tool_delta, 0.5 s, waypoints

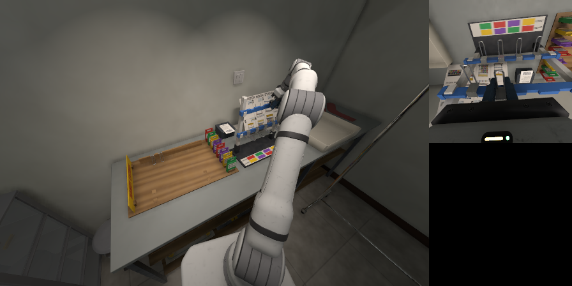R 346 384 754, -13 95 30, -88 3 -47, 19. Base. Head -14 41. Camera 715, 0 66 75, 100 0 0

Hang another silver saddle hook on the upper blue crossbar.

R505501513500500500481 B500500500 E500500
